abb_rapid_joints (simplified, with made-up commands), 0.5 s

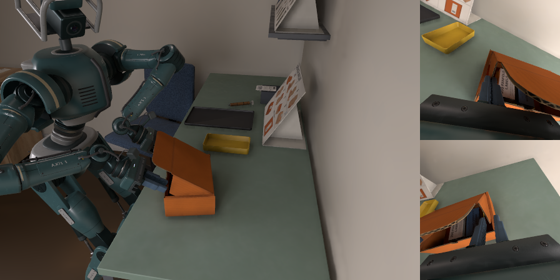R joints 47 74 -71 134 16 -43 71, 457 -210 906, 78 31 -54, 31 -95 -10, 18. L joints 102 -11 -125 115 56 -101 158, 396 11 886, 78 30 -54, 41 -91 8, 2. Torso joints 360. Base. Camera 823 -900 1506, -26 83 -50, 96 30 0
T_ROB_R: MoveAbsJ [47.0,73.8,-70.9,134.1,16.2,-43.2,70.7], v10, fine, tool0;
T_ROB_R: g_MoveTo 17.8;
T_ROB_L: MoveAbsJ [102.5,-11.3,-125.0,114.8,56.2,-101.1,158.4], v10, fine, tool0;
T_ROB_L: g_MoveTo 1.8;
Set_torso [359.6];
Set_base [0.0,0.0,0.0];

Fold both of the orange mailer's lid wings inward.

T_ROB_R: MoveAbsJ [69.6,72.0,-80.9,114.9,64.4,-36.6,11.7], v200, fine, tool0;
T_ROB_R: g_MoveTo 0.0;
T_ROB_L: MoveAbsJ [102.3,-11.5,-125.2,114.6,56.1,-101.4,158.8], v10, fine, tool0;
T_ROB_L: g_MoveTo 0.0;
Set_torso [360.6];
Set_base [0.0,0.1,0.0];
